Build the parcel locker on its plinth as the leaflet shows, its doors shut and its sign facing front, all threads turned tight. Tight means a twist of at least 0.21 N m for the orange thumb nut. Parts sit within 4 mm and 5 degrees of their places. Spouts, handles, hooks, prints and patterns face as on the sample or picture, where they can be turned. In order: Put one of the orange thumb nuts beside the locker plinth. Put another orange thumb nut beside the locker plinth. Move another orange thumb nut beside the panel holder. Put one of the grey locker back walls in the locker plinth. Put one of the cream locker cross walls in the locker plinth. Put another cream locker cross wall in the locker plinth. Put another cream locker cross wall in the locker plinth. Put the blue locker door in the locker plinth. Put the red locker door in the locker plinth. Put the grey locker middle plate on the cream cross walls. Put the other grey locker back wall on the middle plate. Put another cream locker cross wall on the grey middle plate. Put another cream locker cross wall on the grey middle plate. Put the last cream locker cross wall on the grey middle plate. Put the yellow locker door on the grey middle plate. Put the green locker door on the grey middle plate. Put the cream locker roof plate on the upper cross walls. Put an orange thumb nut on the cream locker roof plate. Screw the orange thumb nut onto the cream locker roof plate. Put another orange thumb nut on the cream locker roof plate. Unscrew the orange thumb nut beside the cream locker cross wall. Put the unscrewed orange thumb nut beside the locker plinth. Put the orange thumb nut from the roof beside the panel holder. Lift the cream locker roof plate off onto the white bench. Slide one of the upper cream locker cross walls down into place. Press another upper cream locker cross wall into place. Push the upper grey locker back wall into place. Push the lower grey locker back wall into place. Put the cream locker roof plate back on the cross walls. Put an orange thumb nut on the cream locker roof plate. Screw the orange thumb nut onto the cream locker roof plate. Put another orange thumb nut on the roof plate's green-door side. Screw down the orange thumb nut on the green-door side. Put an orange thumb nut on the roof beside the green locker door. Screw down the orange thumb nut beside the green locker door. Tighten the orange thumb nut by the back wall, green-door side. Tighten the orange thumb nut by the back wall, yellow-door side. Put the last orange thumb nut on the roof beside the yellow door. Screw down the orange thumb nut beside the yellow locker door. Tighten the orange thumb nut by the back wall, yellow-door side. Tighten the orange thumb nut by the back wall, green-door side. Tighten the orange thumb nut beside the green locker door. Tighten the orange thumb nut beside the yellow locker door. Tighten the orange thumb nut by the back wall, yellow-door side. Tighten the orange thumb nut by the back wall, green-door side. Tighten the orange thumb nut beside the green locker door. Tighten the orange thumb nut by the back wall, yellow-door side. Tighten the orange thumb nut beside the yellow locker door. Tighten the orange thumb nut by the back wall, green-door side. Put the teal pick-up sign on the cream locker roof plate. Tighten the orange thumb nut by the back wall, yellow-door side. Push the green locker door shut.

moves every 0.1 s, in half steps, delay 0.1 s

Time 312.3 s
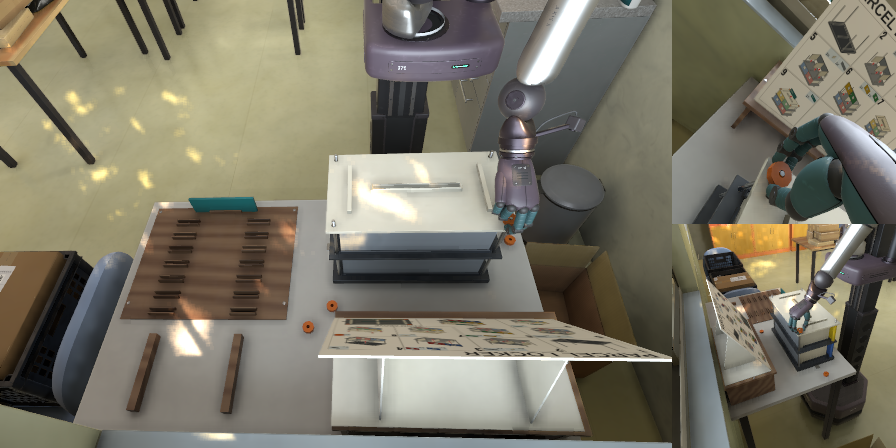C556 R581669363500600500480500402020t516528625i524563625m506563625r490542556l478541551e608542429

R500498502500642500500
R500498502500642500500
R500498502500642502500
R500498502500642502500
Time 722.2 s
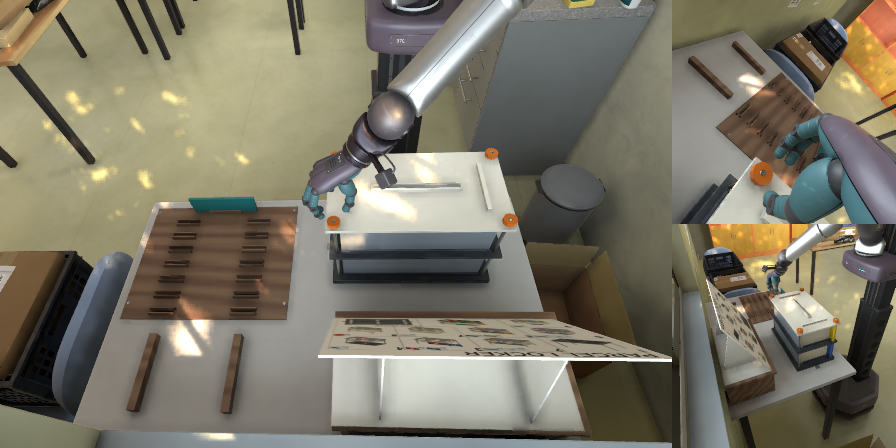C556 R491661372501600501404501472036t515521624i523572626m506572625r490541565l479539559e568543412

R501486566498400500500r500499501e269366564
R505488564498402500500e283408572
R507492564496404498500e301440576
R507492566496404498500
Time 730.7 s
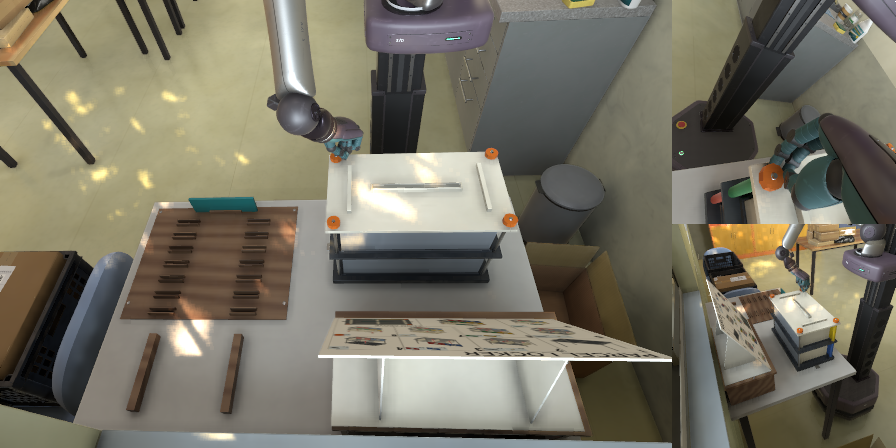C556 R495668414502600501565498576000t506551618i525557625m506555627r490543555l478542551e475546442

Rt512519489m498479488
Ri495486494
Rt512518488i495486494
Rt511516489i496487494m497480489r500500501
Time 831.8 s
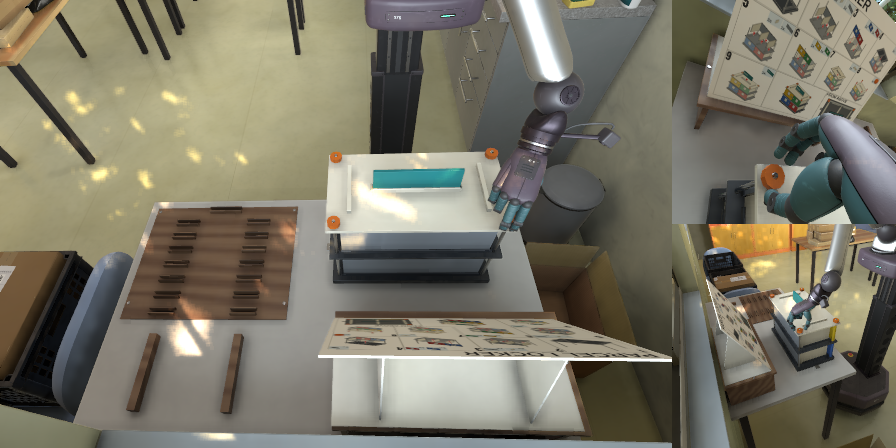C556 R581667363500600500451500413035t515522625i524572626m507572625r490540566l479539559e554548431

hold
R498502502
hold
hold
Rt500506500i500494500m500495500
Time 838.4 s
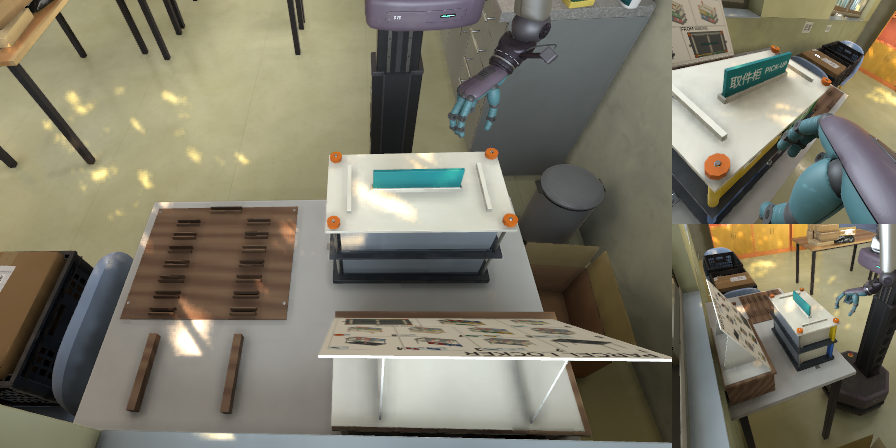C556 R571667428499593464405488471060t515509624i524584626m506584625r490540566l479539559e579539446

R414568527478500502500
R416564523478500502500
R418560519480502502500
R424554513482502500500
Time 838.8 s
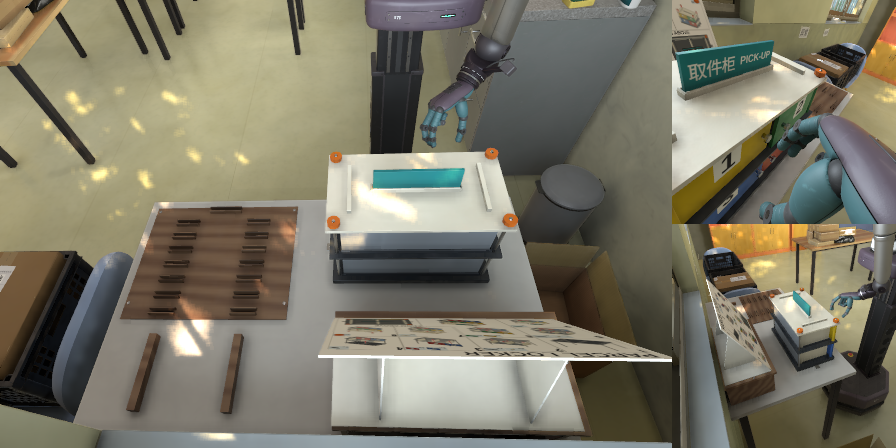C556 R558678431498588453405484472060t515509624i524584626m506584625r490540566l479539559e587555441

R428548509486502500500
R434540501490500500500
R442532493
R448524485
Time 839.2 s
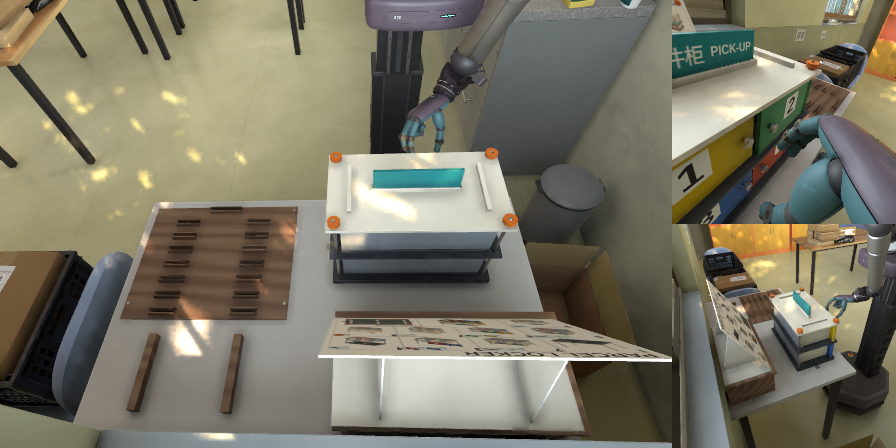C556 R546686431498585447405482474060t515509624i524584626m506584625r490540566l479539559e589569436

R452518481
R462512483
R476506492
hold
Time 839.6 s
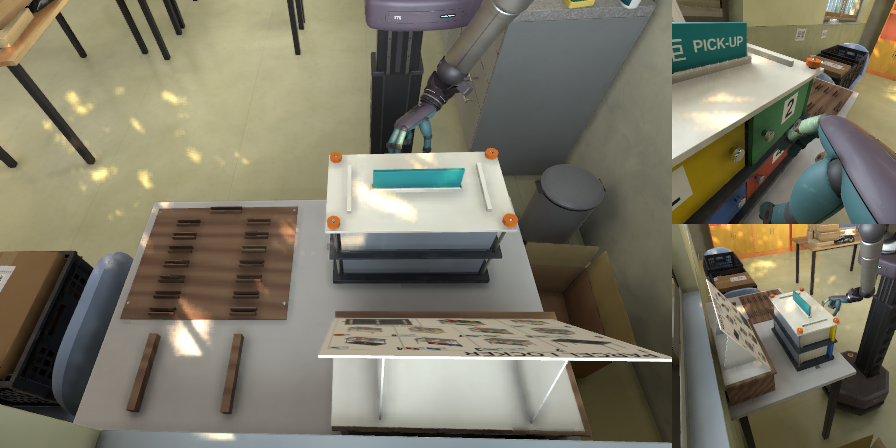C556 R540688428498585447405482474060t515509624i524584626m506584625r490540566l479539559e586573434

hold
hold
R500498494
R500498488
R502496484
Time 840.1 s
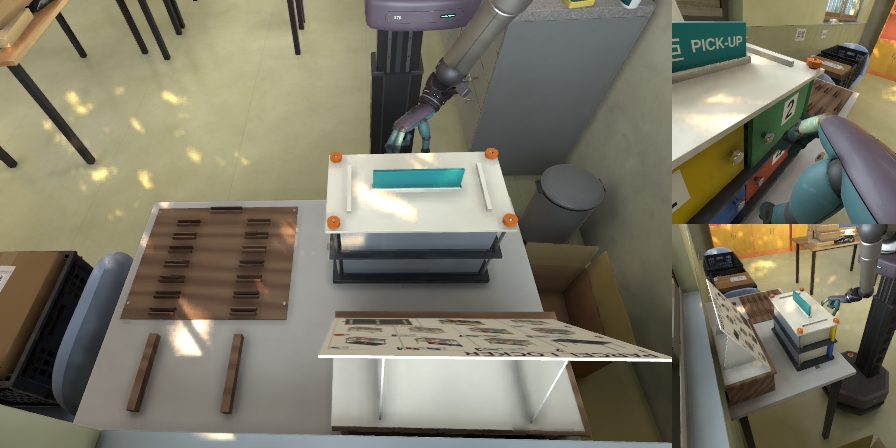C556 R540688427498585447405482474060t515509624i524584626m506584625r490540566l479539559e585572434

R500496486
R500498490
R498498492
R498500494
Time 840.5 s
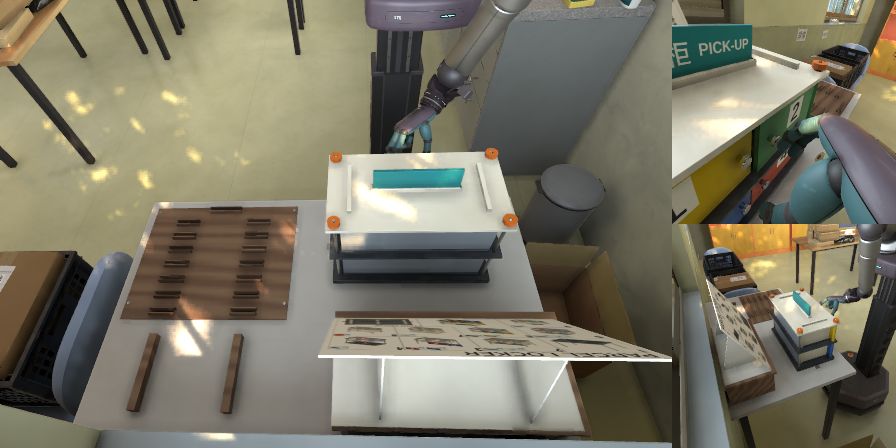C556 R540688425498585447405482474060t515509624i524584626m506584625r490540566l479539559e585571433

R498498494
R498500494
R498498494
hold
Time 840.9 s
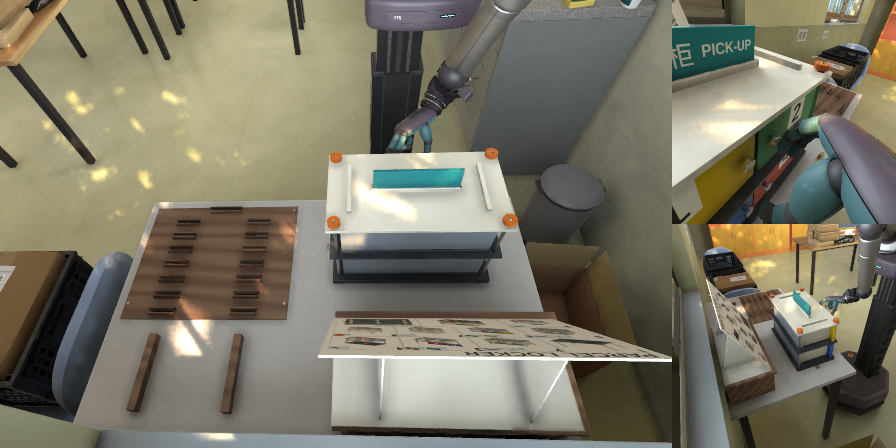C556 R540688424498585447405482474060t515509624i524584626m506584625r490540566l479539559e584570433

hold
hold
hold
hold
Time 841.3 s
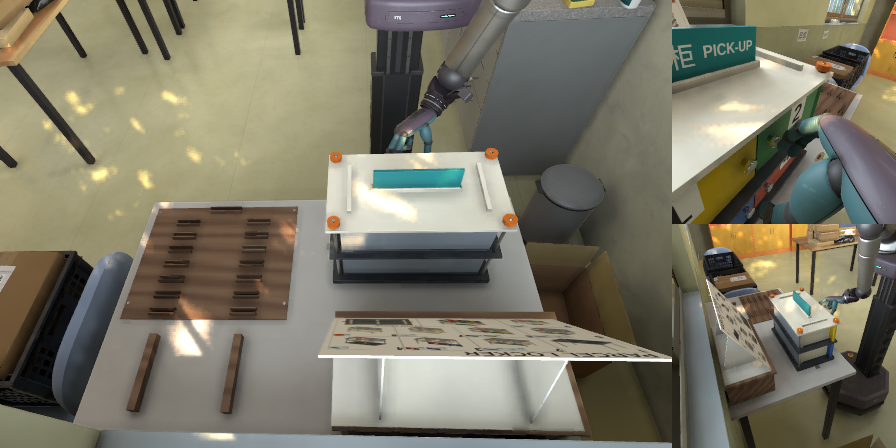C556 R540688423498585447405482474060t515509624i524584626m506584625r490540566l479539559e584570433

hold
R498500504
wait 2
R500490520
R501476534502500500500
R503442534518498498500
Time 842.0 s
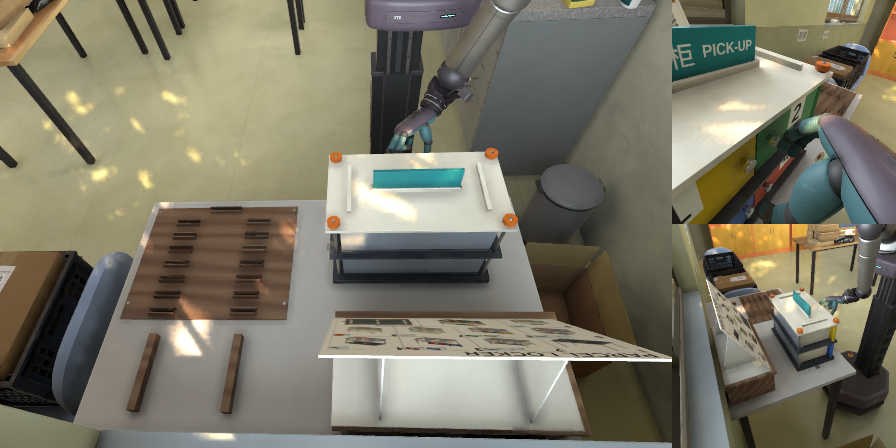C556 R540687425498585447405482474060t515509624i524584626m506584625r490540566l479539559e585570434

R502412518534498501500
R498388500548498501500
R494380488554496501500e420284599
R484382480552480501500e416308615
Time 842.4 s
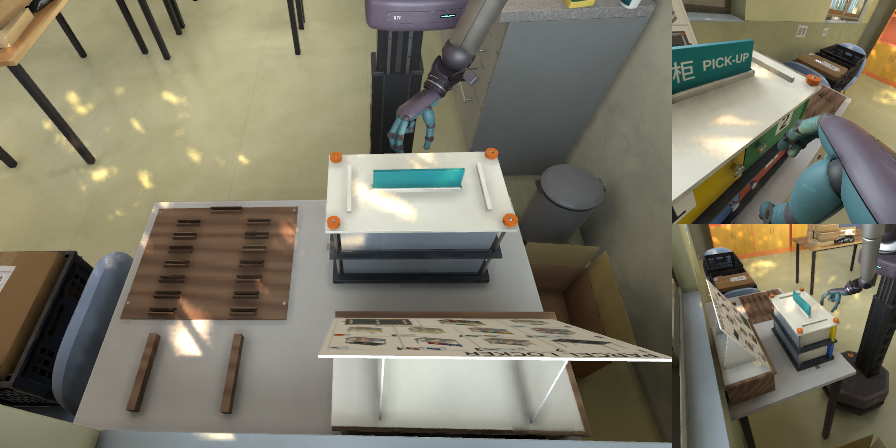C556 R541673428498593464405486470060t515509624i524584626m506584625r490540566l479539559e575540443

R470388476546460503500
R448404475536438505500
R428418475528422506500
R418438481520416506500
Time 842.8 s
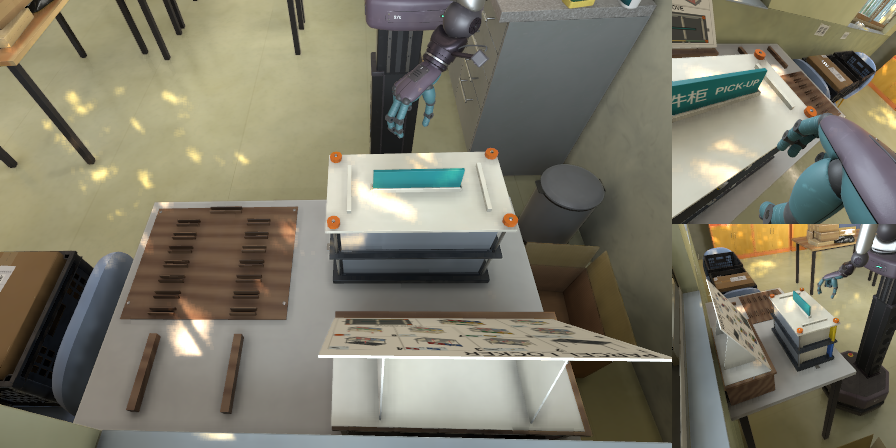C556 R535656425501599489416495447060t515509624i524584626m506584625r490540566l479539559e560517460

R418454487514420506500
R422468493510424506500
R430478497506430504500
R438484499504436502500
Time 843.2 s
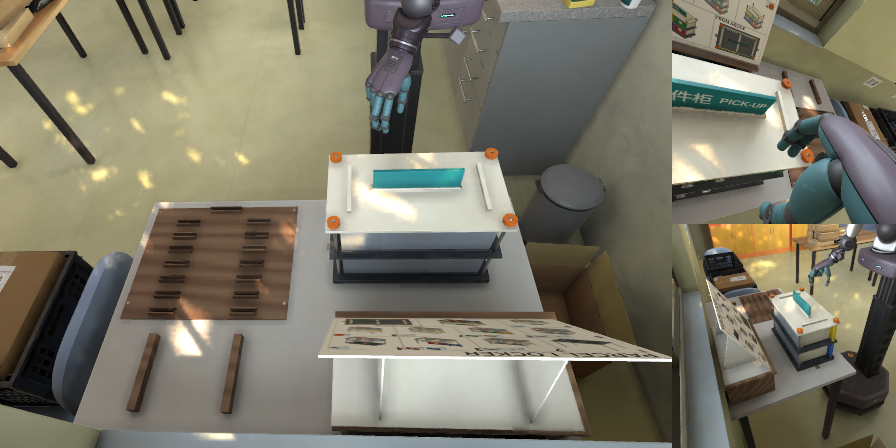C556 R522648422501600499449499414060t515509624i524584626m506585625r490540566l479539559e540511467

R442490501502440500500
R446492503500442500500
R448496505498446500500
R452498505498450500500
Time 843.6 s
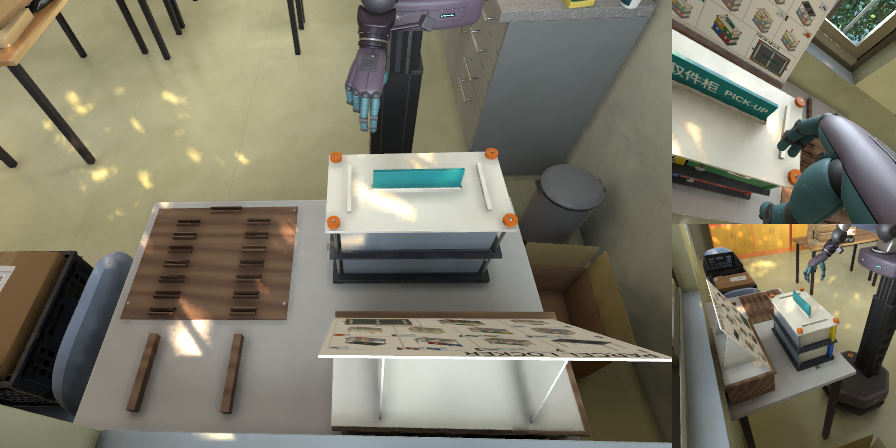C556 R513647422500600501481501402060t515509624i524584626m506585625r490540566l479539559e520511474

R454498505500454500500
R456498505500454500500e399520558
R454498505500456500500e413522553
R454498503498456500500e442520529
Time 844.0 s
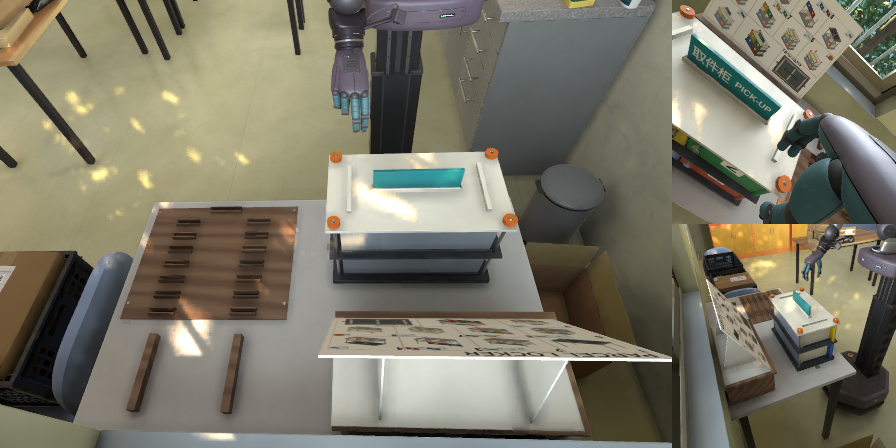C556 R505646422500600501509501400060t515509624i524584626m506585625r490540566l479539559e504514483

R456500503500458500500e474514500
R460502505500456500500e496510476
R462502507502456500500
R458502507502454500500
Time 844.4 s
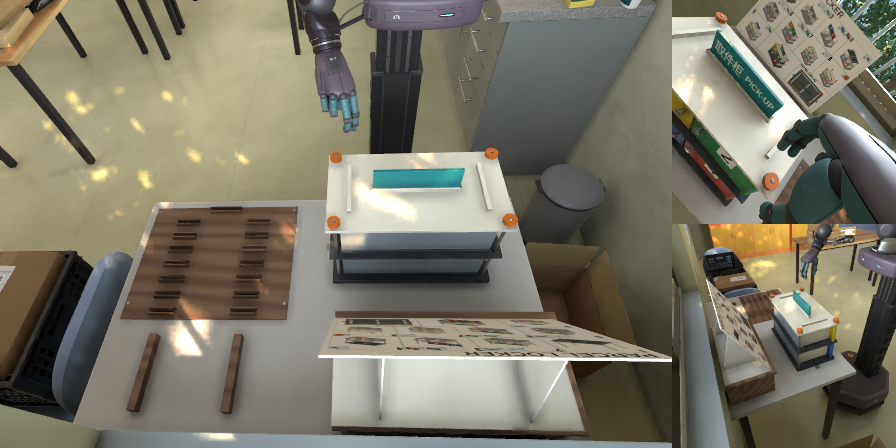C556 R498646422500600500530500404060t515509624i524584626m506585625r490540566l479539559e500515483

R458500507502456500500
R468500505500468500500
R484500506500482500500
R496500504
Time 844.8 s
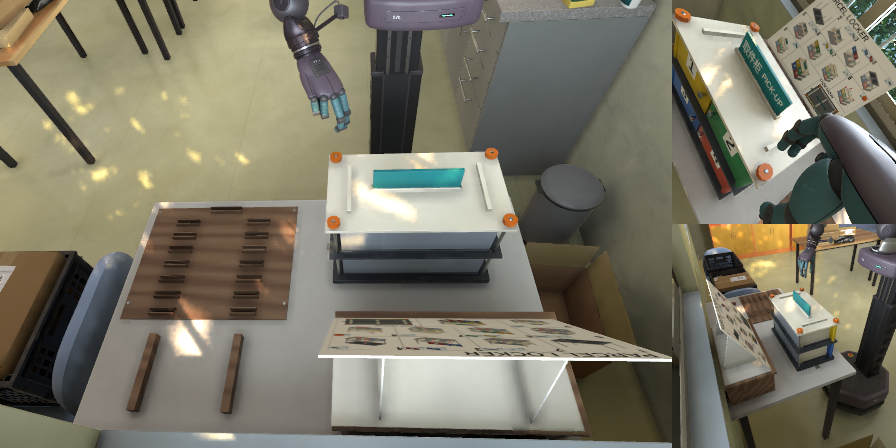C556 R491647423500600500553500415060t515509624i524584626m506585625r490540566l479539559e499518478

hold
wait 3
R502498502
R504498502
hold
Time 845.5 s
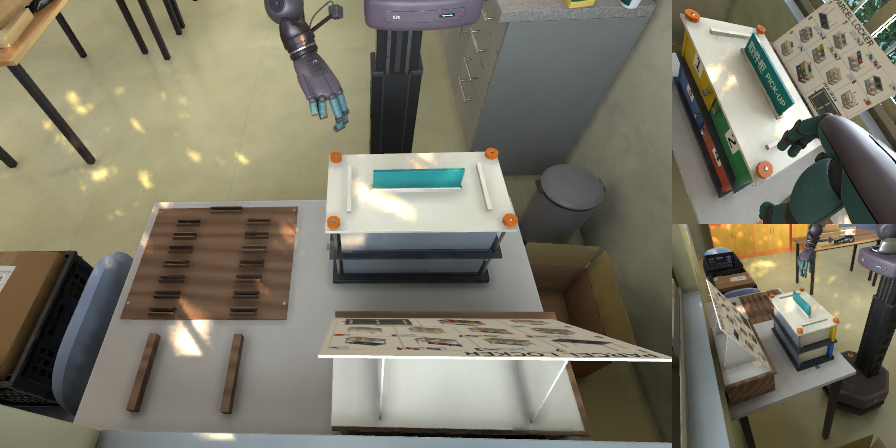C556 R491647423500600500555500416060t515509624i524584626m506585625r490540566l479539559e499518478

hold
hold
hold
hold
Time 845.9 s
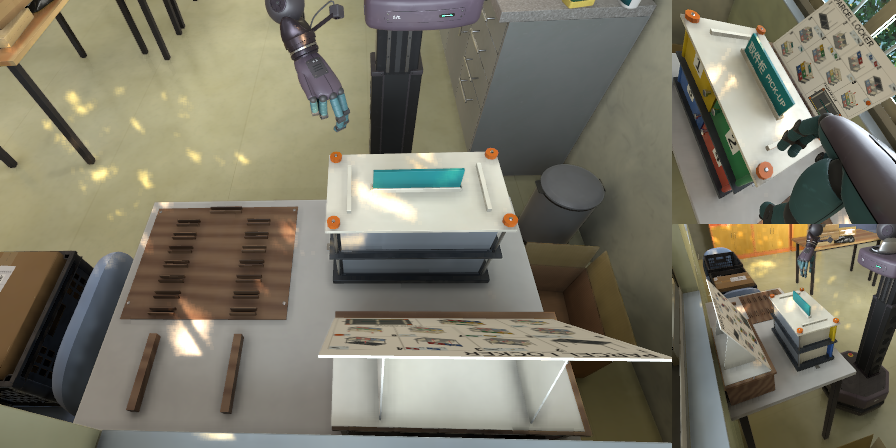C556 R491646423500600500555500416060t515509624i524584626m506585625r490540566l479539559e499518478

hold
hold
hold
hold
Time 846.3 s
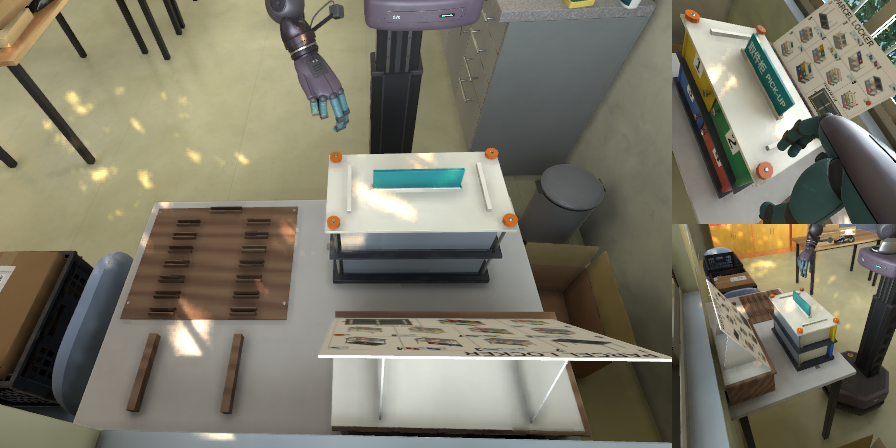C556 R491646423500600500555500416060t515509624i524584626m506585625r490540566l479539559e499518478

hold
hold
hold
hold
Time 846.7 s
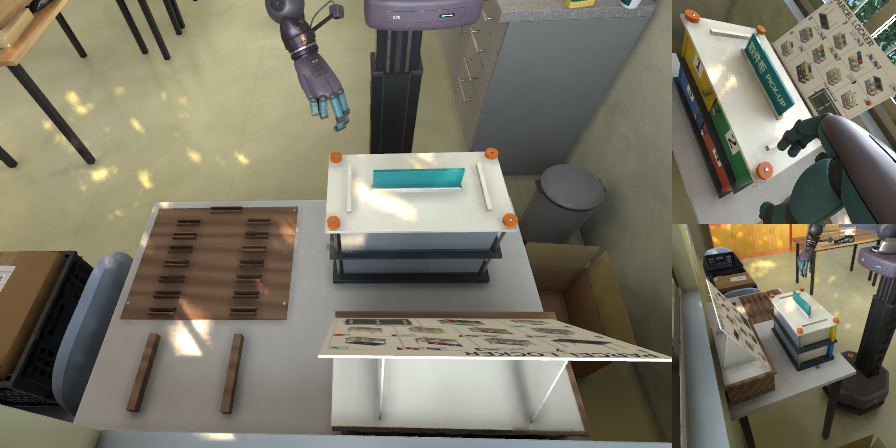C556 R491646423500600500555500416060t515509624i524584626m506585625r490540566l479539559e499518478

done
